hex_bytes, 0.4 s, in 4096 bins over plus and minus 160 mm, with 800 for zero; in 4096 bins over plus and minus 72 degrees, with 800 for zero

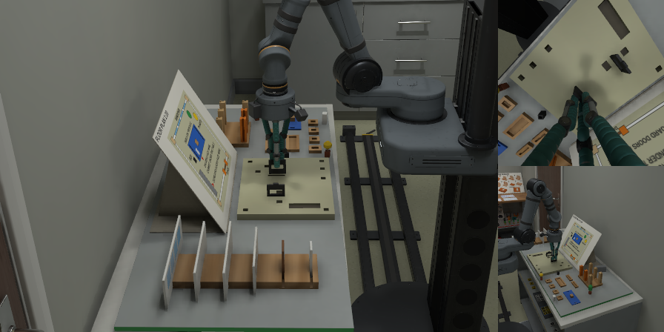R 44 884 1621, 1 100 -1, -4 -1 -100, 10. Base. Camera 958, -2 48 87, 100 4 0

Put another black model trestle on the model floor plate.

7F37EE819800800800FFF800800800
